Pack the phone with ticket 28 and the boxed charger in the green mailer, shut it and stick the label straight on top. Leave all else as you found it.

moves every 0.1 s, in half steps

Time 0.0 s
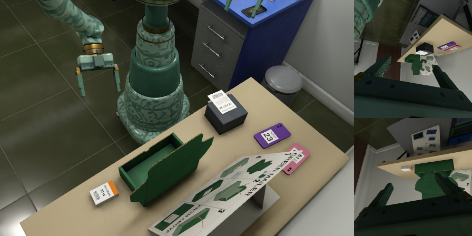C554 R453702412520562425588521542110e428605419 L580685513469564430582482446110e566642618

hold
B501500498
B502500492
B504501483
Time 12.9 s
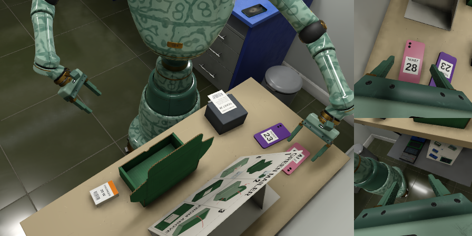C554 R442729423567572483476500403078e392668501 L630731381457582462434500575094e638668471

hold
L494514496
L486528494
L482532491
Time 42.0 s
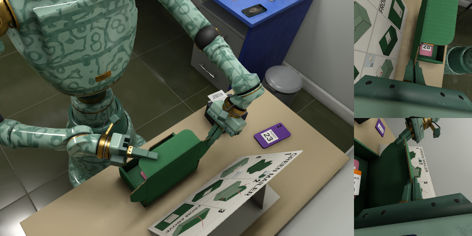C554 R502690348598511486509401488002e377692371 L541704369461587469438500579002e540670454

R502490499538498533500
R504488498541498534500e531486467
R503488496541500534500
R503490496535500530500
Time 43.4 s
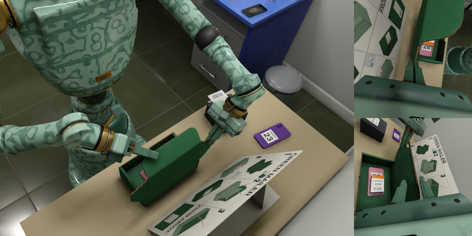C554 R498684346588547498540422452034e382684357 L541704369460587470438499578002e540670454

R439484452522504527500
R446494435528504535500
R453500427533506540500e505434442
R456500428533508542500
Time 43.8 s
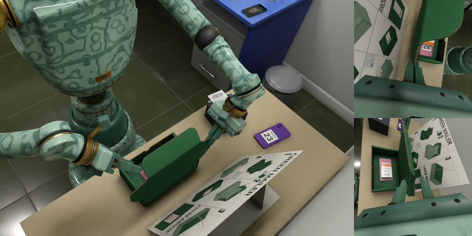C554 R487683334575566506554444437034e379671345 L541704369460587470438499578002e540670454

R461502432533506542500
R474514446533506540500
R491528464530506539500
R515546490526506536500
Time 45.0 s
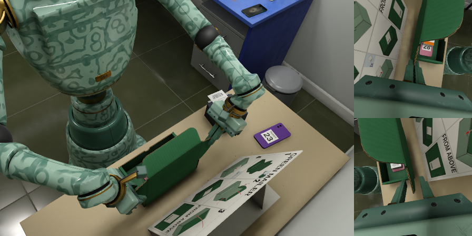C554 R491703327540587530562498422033e402663340 L541704369460587470438499578002e540670454

hold
hold
hold
hold
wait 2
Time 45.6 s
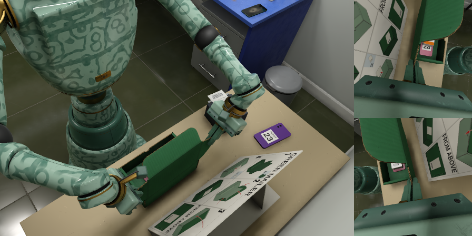C554 R491703327540586531563499422002e403663339 L541704369460587470438499578002e540670454

R497500504497510499500 L497498504500490500500
R496500506497520499500 L495498507500480500500
R494498510497528499500 L492498511498472501500e494524529
R494498510497532499500 L489498510498466501500
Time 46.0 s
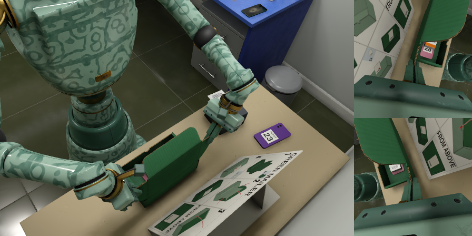C554 R490703328545587522549497413002e398664340 L540704370466586462426500567002e540673459

R494500512498536496500 L489500510498464501500
R494500512498538496500 L489500510499464503500
R494500512499536498500 L489498510499464503500
R494500512499536498500 L490498507499462503500
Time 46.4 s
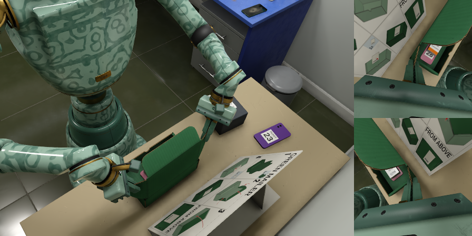C554 R489703330551586509523496403002e391667341 L538704372478586453410501544002e538677466

R496500511497536499500 L490500507499462503500
R497500512497536499500 L488500508497462504500
R497500512497536499500 L488500508497464504500e481520516
R499500512497536499500 L487498506499464503500
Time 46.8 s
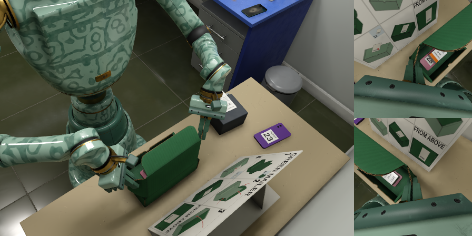C554 R488703333552585494496495400002e388669342 L536704373492585447401501517002e535681471

R498502510496538497500e503522516 L488500503499462503500
R498502510496536497500 L488500503496462502500
R499502512496536497500 L487500504495464503500
R500502513496536495500 L485500505494464501500
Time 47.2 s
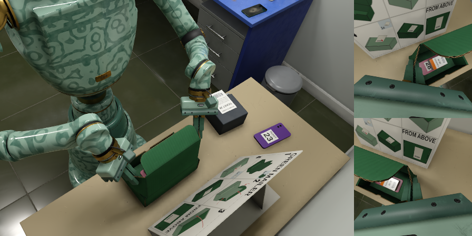C554 R488703335551583479468495405002e389673346 L533705374508583445401502488003e530686472

R498504514493536495500 L485502505491464500500
R498504514492536493500 L485502505489464501500
R500504513494536492500 L484500503490464503500
R500504513494536492500 L484500503490464503500
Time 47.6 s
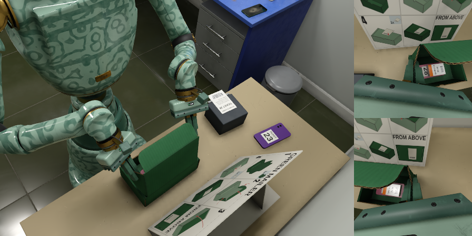C554 R488704339548579462444495418002e392679351 L530705375525579444408502461003e522691472

R502504513494534492500 L486502503489466501500
R500506513493534490500 L486504503487466502500
R498508514492534488500 L484504503484468499500
R496510515489532486500 L483506506481470498500
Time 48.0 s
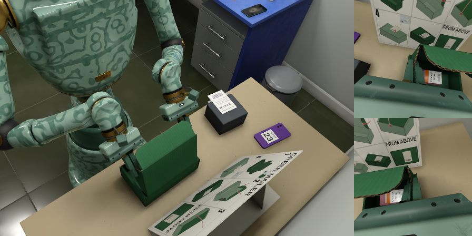C554 R489705342544573447424499435002e395686359 L527706375541572445421499439003e512696472

R494512516485526483500 L482510509478474495500
R493516517481522480500 L481514511473478491500
R488520517478514477500e475512517 L482516513472488487500
R485524516473508477500e466504508 L484520517470496484500
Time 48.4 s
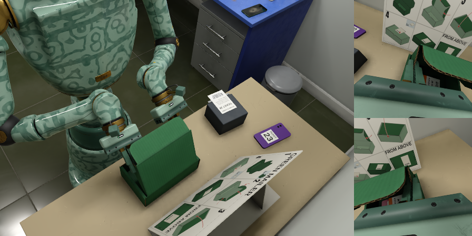C554 R487708345547556432417504445002e392690365 L524710377556556439429493430003e506698479

R485526516472502478500 L485522516470500479500
R486528513470498479500 L485522516472504478500e516494548
R486530511469494482500 L488524517475508476500e522492541
R485530510469492486500 L492524515479512475500
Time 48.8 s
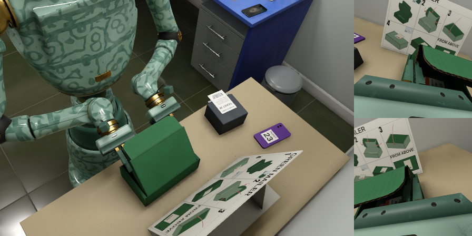C554 R484713348557532424419505441002e385690366 L521715380563531428426494433002e509697489

R487526506473492491500 L493522512483512479500
R491522504479494494500 L494518510488510484500
R495514503488496497500
L496502502497504499500
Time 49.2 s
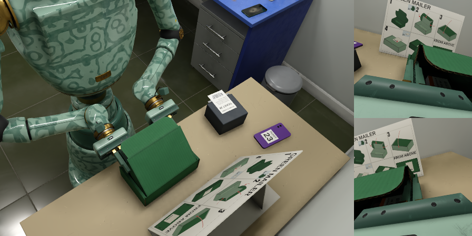C554 R483716349562519424422501437002e382690366 L521718381562518424423498437002e511696492

hold
hold
L498500501501504502518
hold
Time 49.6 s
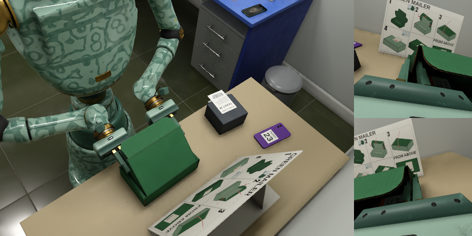C554 R483716349561519423422501438002e382690366 L521718382561519423422498437020e511696492

hold
hold
L497498504
R500502500 L482494522
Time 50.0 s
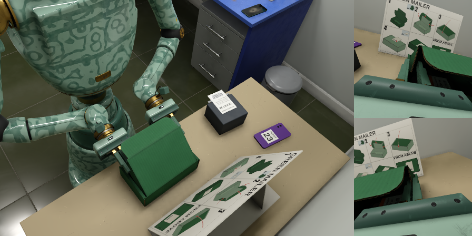C554 R483716349562519423422501438002e382690366 L520717382561519423422498438020e511696493

L473490544501500502500
L495488563505512511500e538470564
L526486567510526522500e592434580
L549486556514536529500e623402574
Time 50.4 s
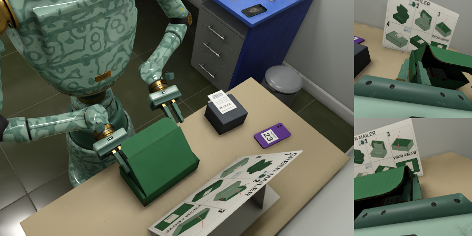C554 R483716349561519423422501438002e382690366 L521715396548529417415492448020e519689506

L558486536515540531540e625382553
L552486510516542532540
L542484491516542532540
L534484479515538531540
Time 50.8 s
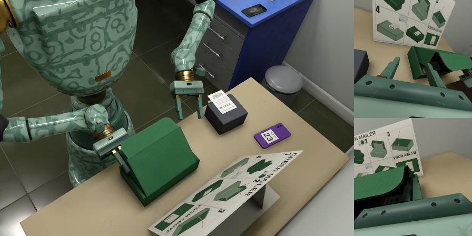C554 R483716349561518423422501438002e382690366 L531712397512546412407475474082e542666512

L526482472514534529532
L521482470512530525500
L519484475510524520500
L515486480508520516500
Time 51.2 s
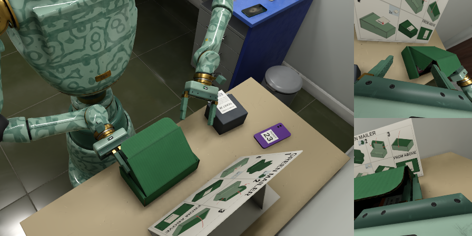C554 R483716349561518423422501438002e382690366 L534709391486552416409461491100e555650503

L510488480505518515500
L510490480505516515500
L511492472509520518500
L512492465511526519500
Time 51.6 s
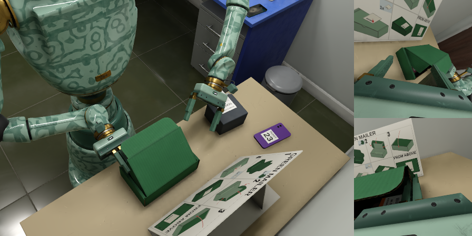C554 R483716349561518423422501438002e382690366 L537707386467553422414450502100e562633487

L511494459512528521500e498426372
L491506444513530523500e483476377
L469520426513530523500e471520381
L449530418511524517500e465550395
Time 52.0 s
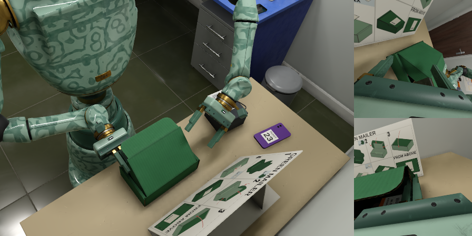C554 R483716349561518423422501438002e382690366 L533709372443552436425436515100e559626459

L443534423509518514500e461564415
L450532438507512510500e463560438
L460528455503508505500e469550459
L469522473501504502500e480538476
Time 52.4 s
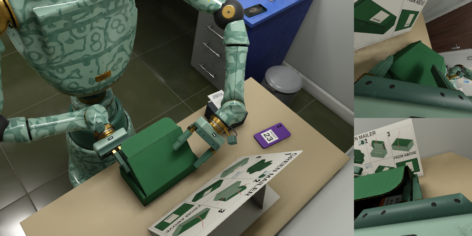C554 R483716349561518423422501438002e382690366 L523715359434550444431430519100e551638444

L475520485e488532490
L478520491e493530499
L478520495
L481514498
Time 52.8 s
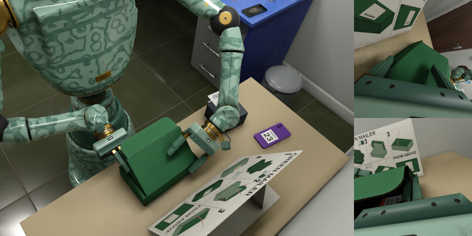C554 R482716349561519423422501438002e382690366 L519719357435551444430431519100e549643443

R500502500500500500516
hold
hold
R500498500
R499498503
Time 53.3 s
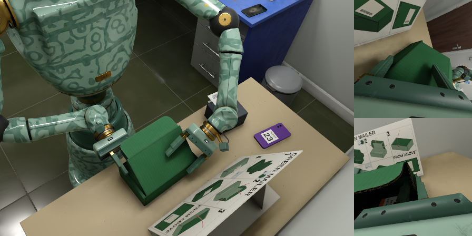C554 R483717349561519423422501438018e382690366 L518719357434550444431430518100e549644443

R485494519
R466486536
R446474526e456492501
R435458503501500502482e442476481
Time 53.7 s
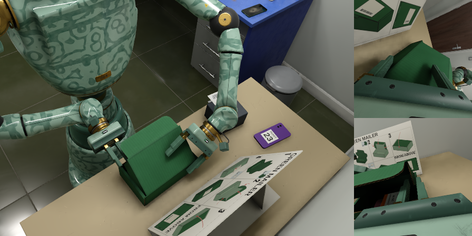C554 R476714354561519423422501438018e376690368 L518719357434550444431430518100e549644443

R451434486502498504500e449468469
R476414483503494505500e467466465
R505410497508486512500e493470463
R528418516511480519500e517480467
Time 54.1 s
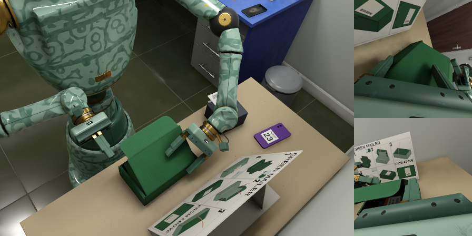C554 R470697352565525428426499433000e369683360 L518719357434550444431430518100e549644443

R546448540515472526500e543492475
R560480560518466529500e562502481
R565498571521462530500e575506486
R566502572522462532500e584504490
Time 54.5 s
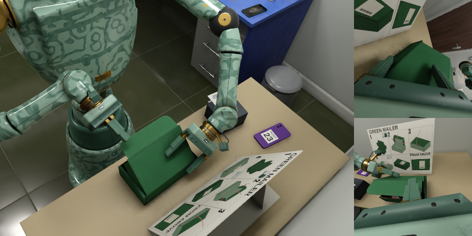C554 R482691364572548449445495417000e381683356 L518719357434550444431430518100e549644443

R564502571523462533500e592498493
R562502572523464533500e595492494 L500500500
R552502561518468529500
R539502548515474522500
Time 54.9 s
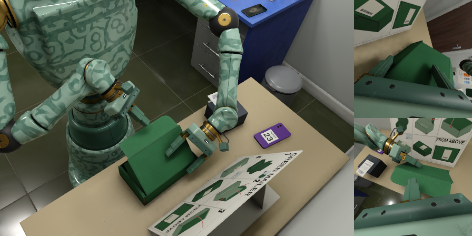C554 R495692378568570476469498405000e401682355 L518719357434550444431430518100e548644443

R520500528510486511500
hold
R499500503
R500500500500500500500
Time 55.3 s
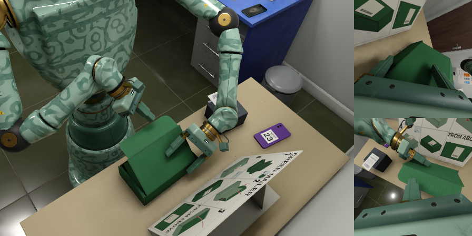C554 R497692382565574483475500403000e405681355 L518719357434550444431430518100e548644443

R501502502
R500518504
R498540510
R494550514
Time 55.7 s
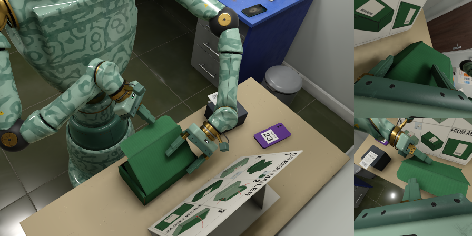C554 R497697383565574483475500403000e404682357 L518719357434550444431430518100e548644443

R491548513
R495544504
R504538494
R508534489
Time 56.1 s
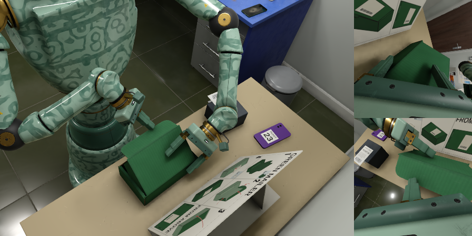C554 R497706383565574483475500403000e400685358 L518719357434551444431430518100e548644443

R509530487
R511528486
R512526483
R512520483
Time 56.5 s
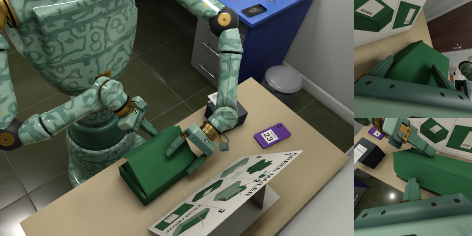C554 R500712381565574484475500403000e400684358 L518719357434551444431430519100e548644443

R511516486
R512514483
R512514483
R509510487
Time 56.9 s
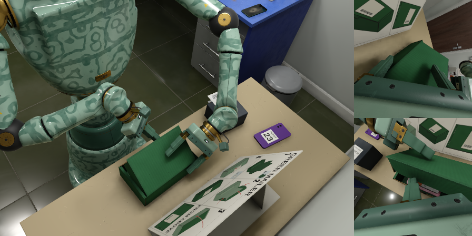C554 R502715378566574484476500403000e400684358 L518719357434550444431430519100e548644443

R504504494
hold
hold
R496510502 L497508504497502499500
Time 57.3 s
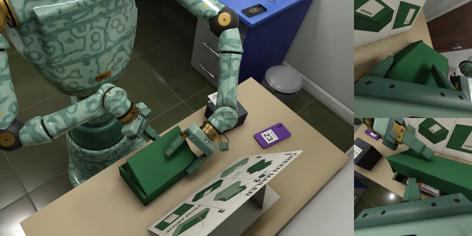C554 R502715378566574484475500403000e400684358 L518720357434550444431431519100e548644443

R493520508e496502500 L496516506495504498500
R491526509e496504502 L496520506496506495500
R494524505e495506504 L496520506496506495500
R497522504501500502500e496506506 L496520506496504495500
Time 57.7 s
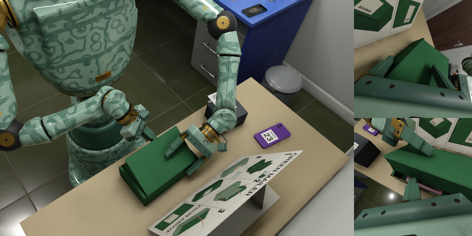C554 R501721379565574484475500403000e399685358 L518723358434550444429433524100e548647443

R498518501 L496520506496504495500
R498510501 L496520506495506494500
R498502501 L495522509495506494500
L497524508
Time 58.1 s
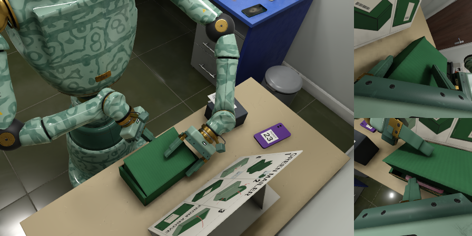C554 R500723380564575484476501403000e398685359 L518725358433548443429436529101e547650443

R497494504 L499526507499504494500
R488484512 L499524507
R478474519498500496500
R466456503497500495500
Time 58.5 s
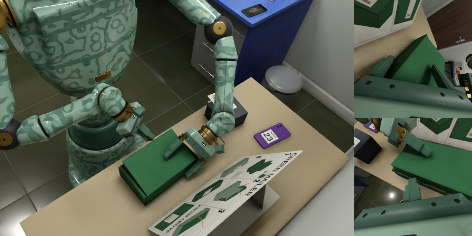C554 R497720383565574484476500403000e396686360 L518728359433549444429437530101e546652443

R462446481497500493500
R478450455499502494500
R503466441500502496500
R522492445498500496500e502474472
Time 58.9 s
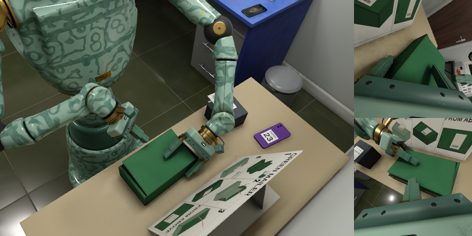C554 R494711373568571482475500403000e390682354 L518728359433549444428437530101e546652443

R526518458
R515536480
R503544496
R497546504
